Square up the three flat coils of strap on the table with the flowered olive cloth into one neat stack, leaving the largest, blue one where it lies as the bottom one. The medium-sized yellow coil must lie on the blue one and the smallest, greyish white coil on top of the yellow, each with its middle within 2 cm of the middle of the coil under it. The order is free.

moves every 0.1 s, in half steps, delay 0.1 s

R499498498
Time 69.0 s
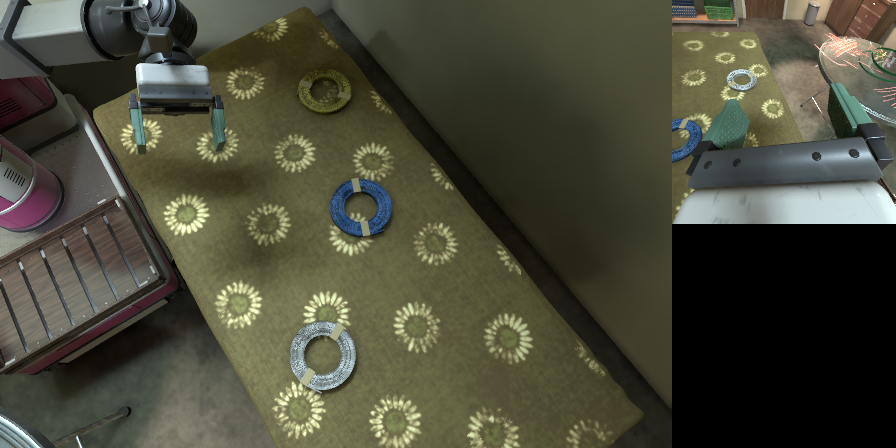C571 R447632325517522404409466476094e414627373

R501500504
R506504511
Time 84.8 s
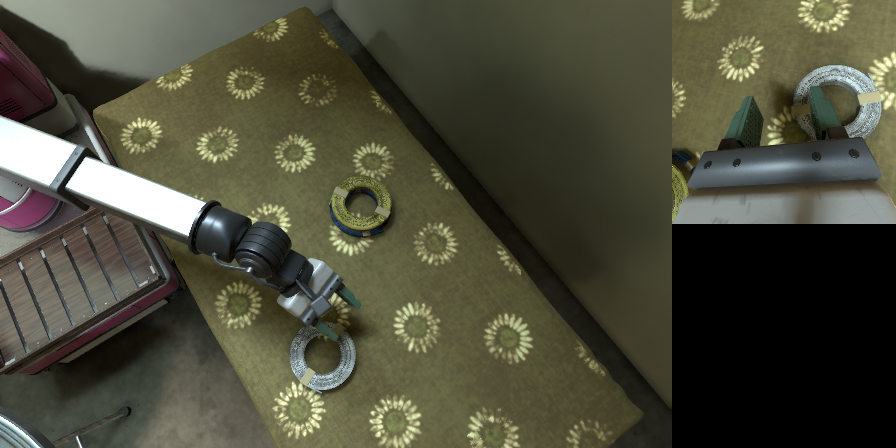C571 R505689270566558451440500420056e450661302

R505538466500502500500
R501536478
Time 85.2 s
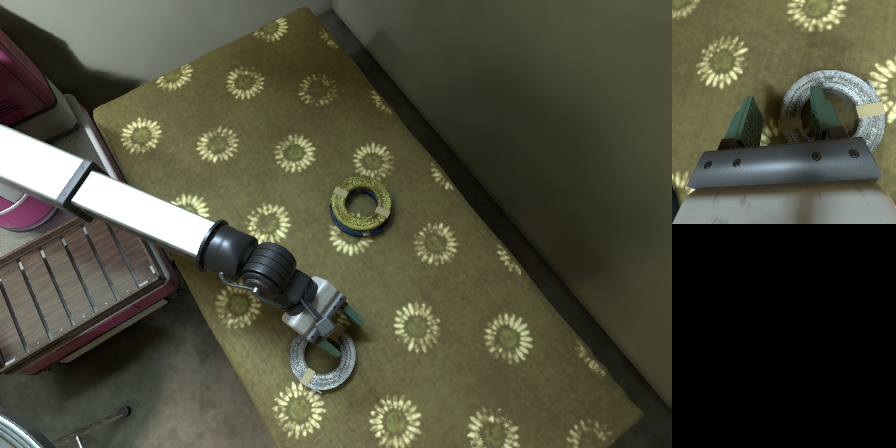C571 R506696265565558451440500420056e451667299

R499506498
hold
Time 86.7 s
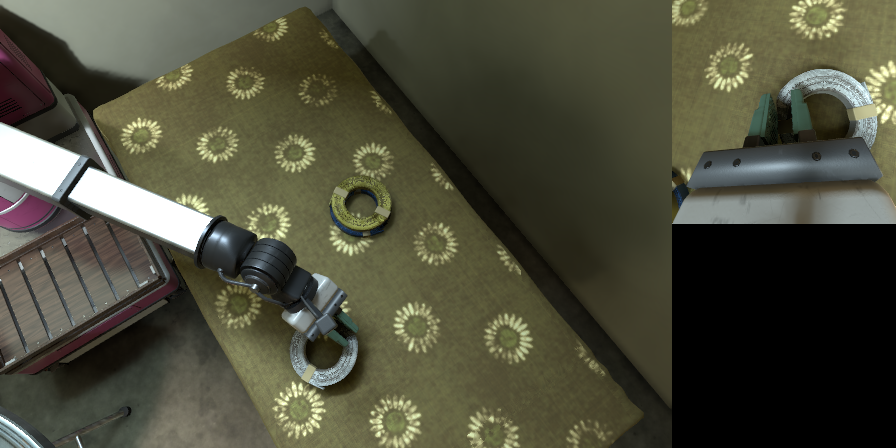C571 R507689266565558451440500420019e451663299

R501484508
R501492502
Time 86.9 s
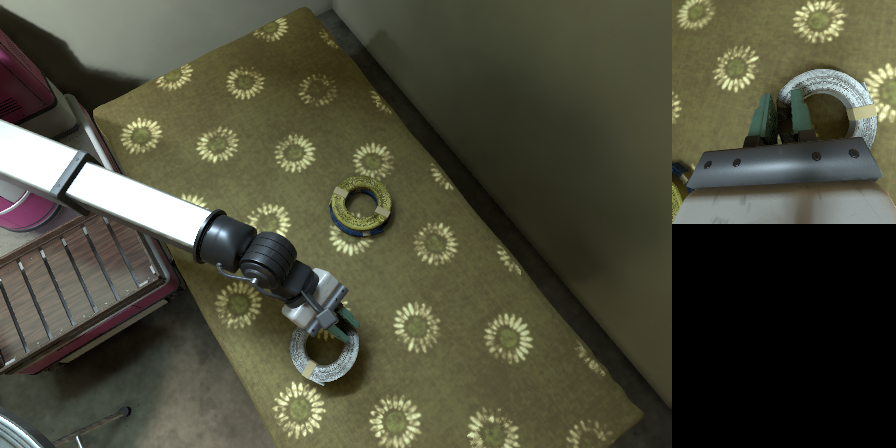C571 R507687268565558451440500420019e451660301

hold
hold
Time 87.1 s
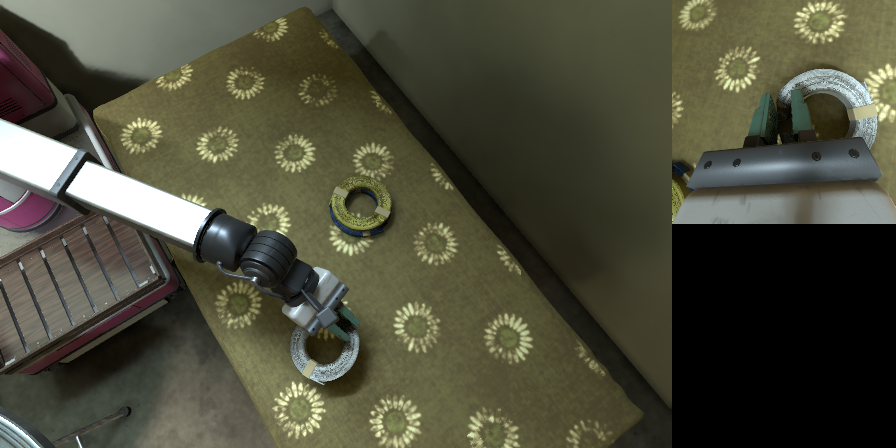C571 R507687268565558451440500420019e452659301

hold
hold
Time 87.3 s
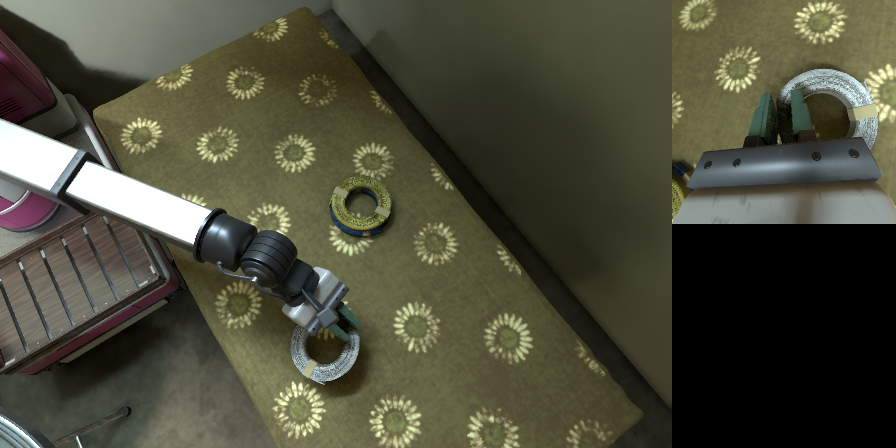C571 R507687268565557451440500420019e452659301

hold
R500490506
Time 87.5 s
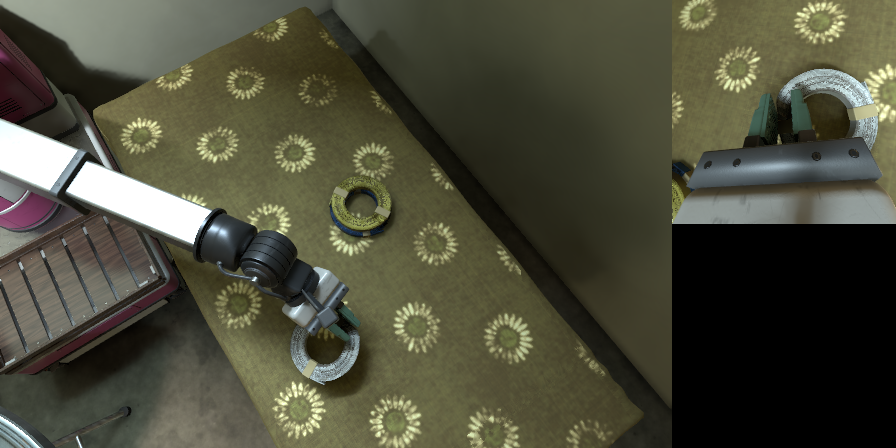C571 R507687268565557451440500420019e452659301

R501482516
R507472538500498500500
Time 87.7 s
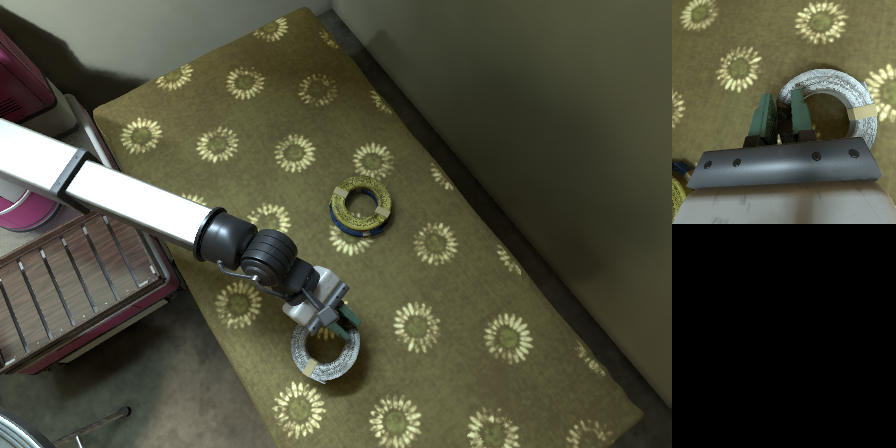C571 R507686269565557451440500420019e452659301

R511466557500494500500
R518464583500490500500
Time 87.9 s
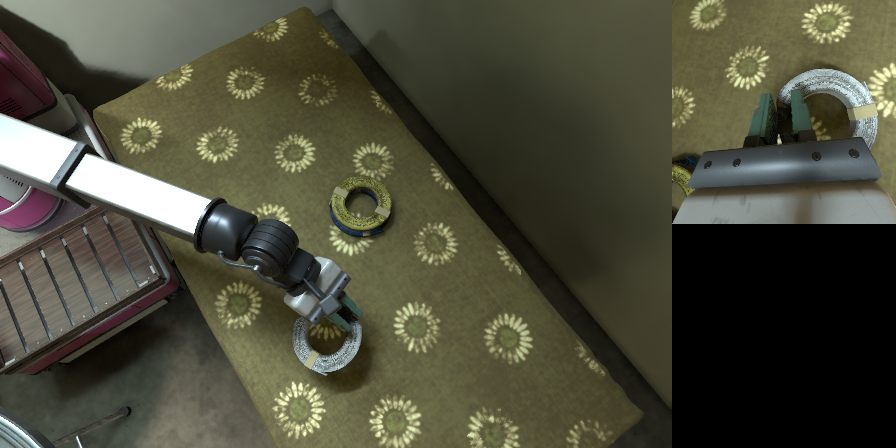C571 R509682275566558452441500419019e453655307

R519468599500488500500
R523474609500486500500
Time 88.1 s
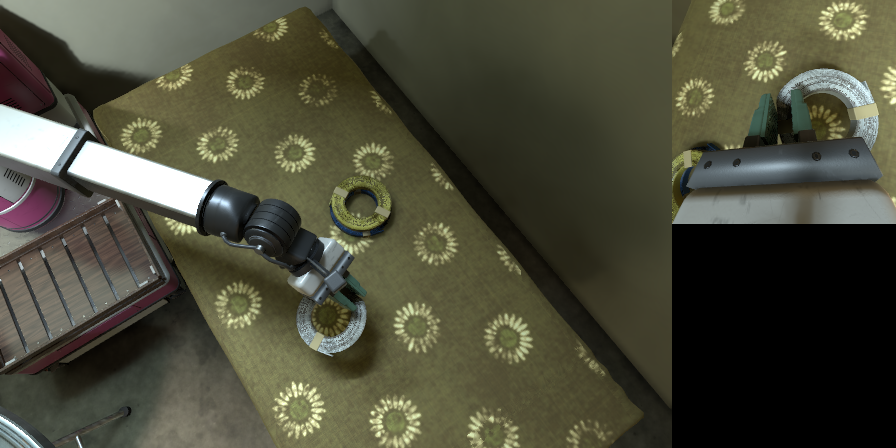C571 R510680282567558454444500417019e453654311

R523480610500486500500
R523486610502486499500
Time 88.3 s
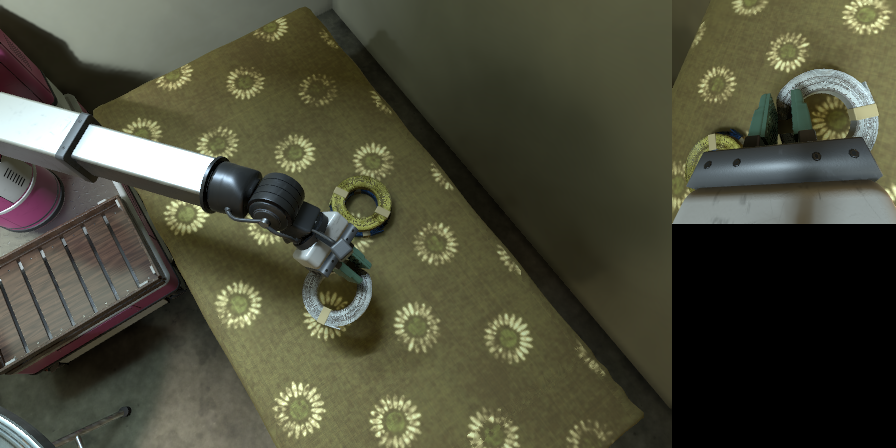C571 R513677296570558458448499414019e455651324

R521492611502486499500
R521498611500484500500
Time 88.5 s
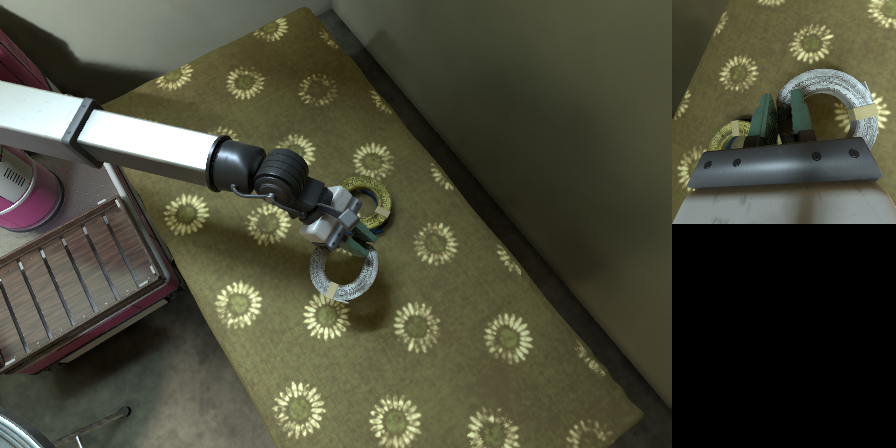C571 R515677305571558460452500413019e455650328

R523502609500486500500
R522510602500486500500
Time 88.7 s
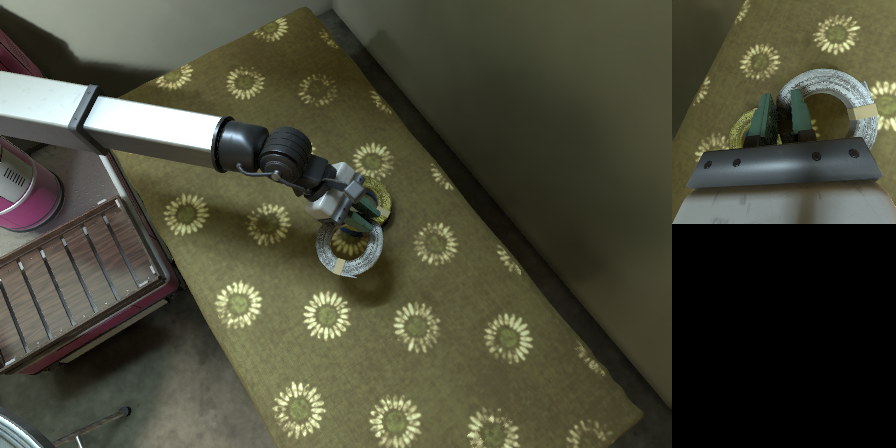C571 R518677316573558464456499410019e456650337

R519516593500488500500
R517524579500490500500
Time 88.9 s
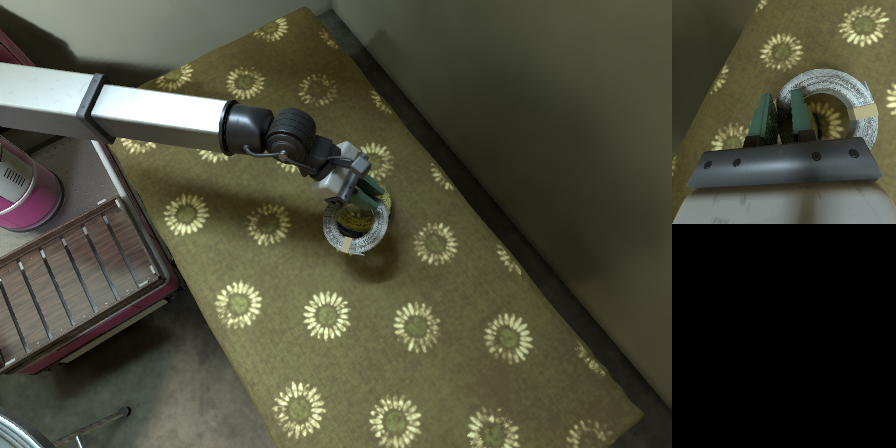C571 R520678327575558467460499408019e458651345

R513528568502494499500
R509534545502496499500
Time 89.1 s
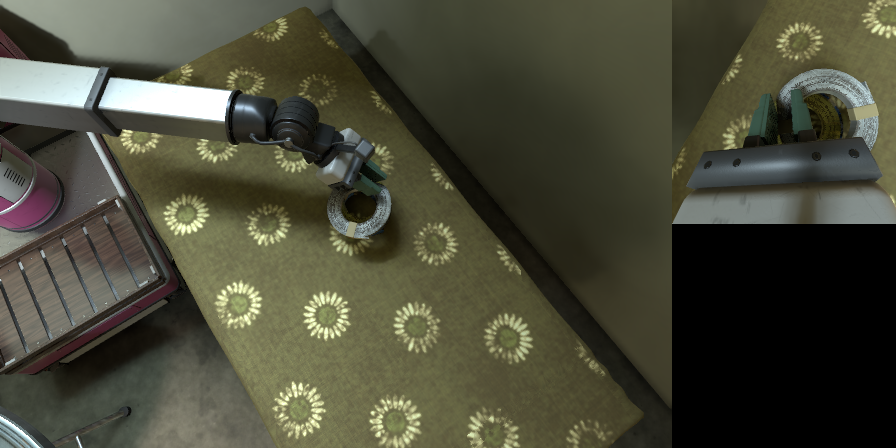C571 R522681335576558469463499407019e459653351

R504538530
R503538514
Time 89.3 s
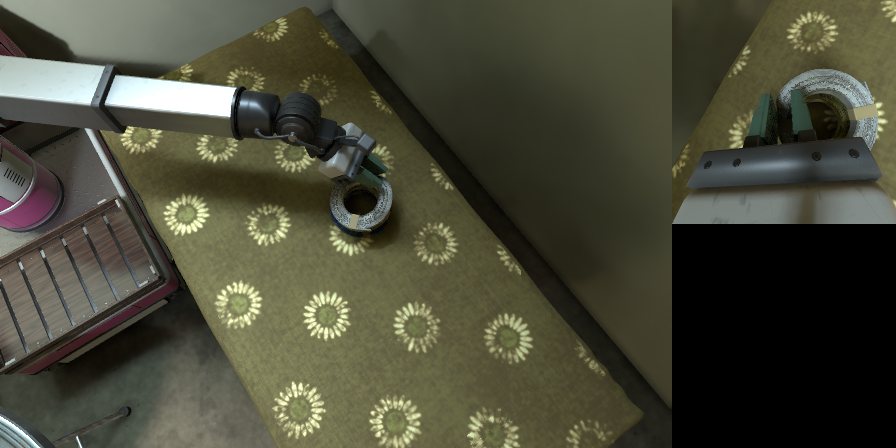C571 R523686340576558471464500407019e460659357

R499532504
R500520500
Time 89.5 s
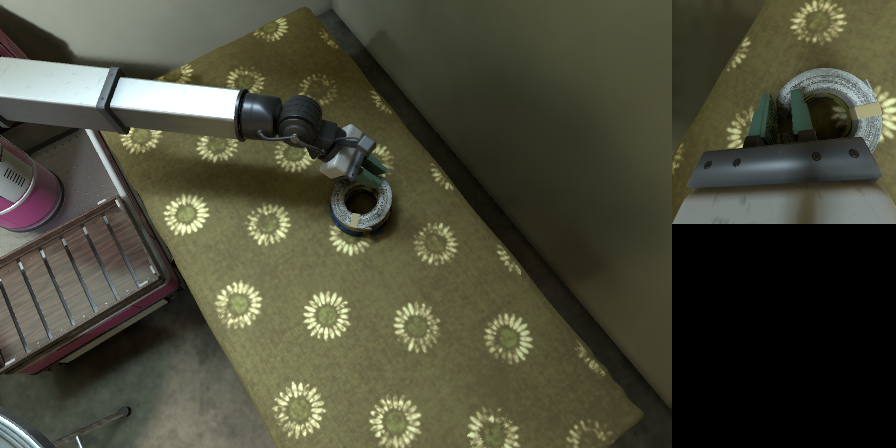C571 R523689341576558471464500407019e460661357

R499510498500500500537
R499504498
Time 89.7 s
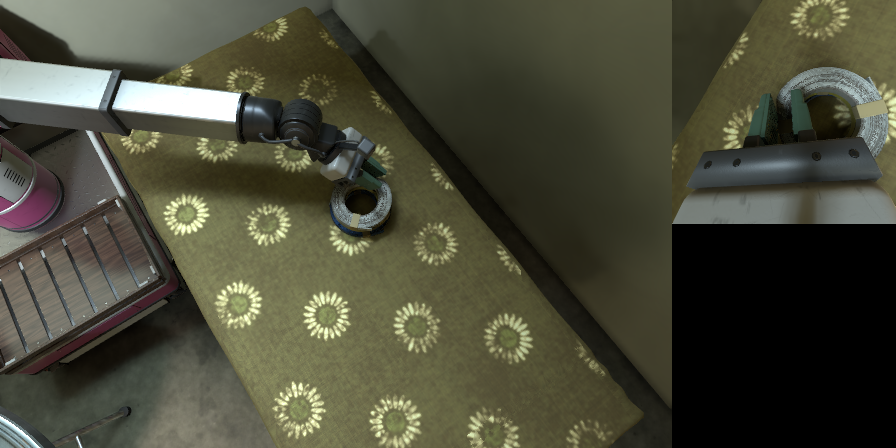C571 R523691341576558471464500407019e460663358

hold
hold
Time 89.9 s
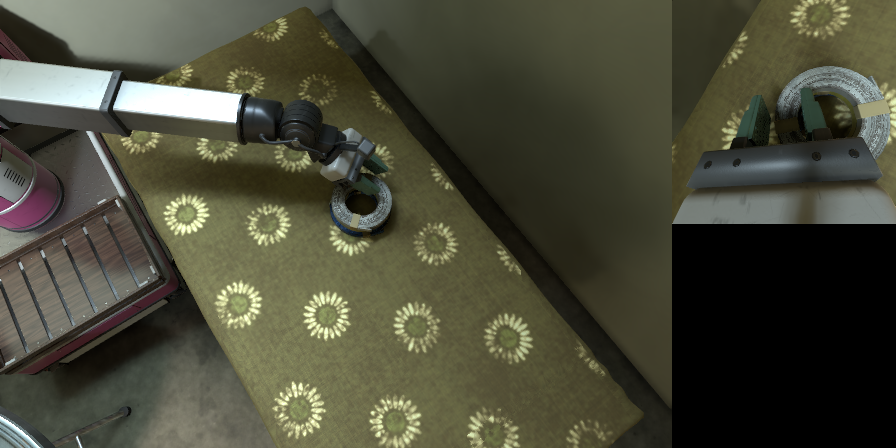C571 R523692341576558471464500407053e460664357

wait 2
R497486499
R496474499
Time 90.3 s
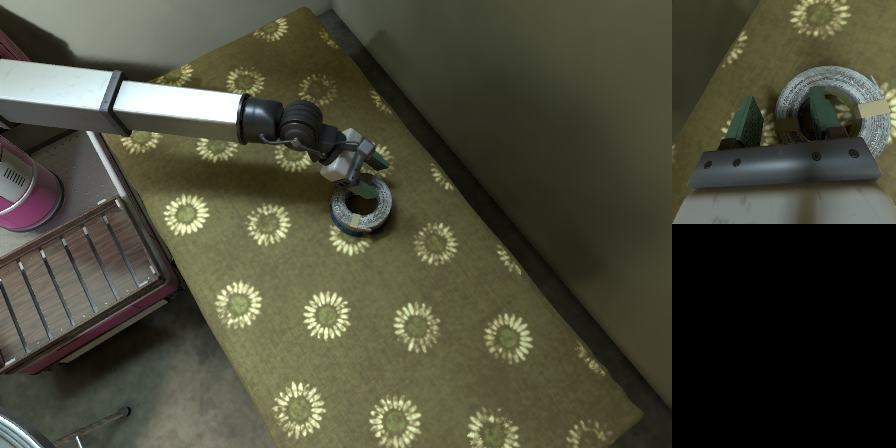C571 R523692341576558471464500407056e460664358

R490452501
R483432506500500500518
